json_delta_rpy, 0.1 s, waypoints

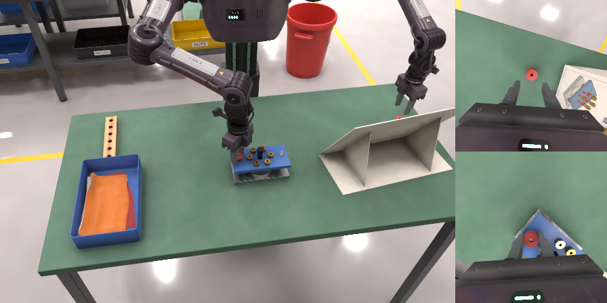R 450 -39 949, 0 0 -100, -79 61 0, 30. L 206 606 935, 0 0 -100, 96 28 0, 46. Base. Camera 1329 -88 1872, -70 1 -72, 3 100 -1

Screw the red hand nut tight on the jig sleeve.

{"right": {"rotation": {"roll": 0.1, "pitch": -0.4, "yaw": -11.0}, "grip": 0.00}, "left": {"position": {"x": -0.1, "y": -0.4, "z": 0.5}, "rotation": {"roll": 0.1, "pitch": 0.0, "yaw": 0.0}}, "base": {"forward": 0.4, "left": 0.1, "turn_left": 0.0}}
